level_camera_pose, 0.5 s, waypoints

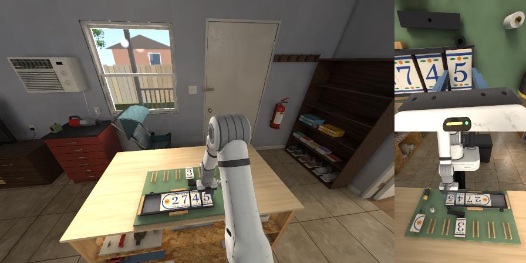R 55 716 502, 1 100 0, 99 -1 15, 54. Camera 749, 0 48 88, 100 0 0
R514679376501600500599499515054

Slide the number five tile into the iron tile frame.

R504680374501600499599500515070
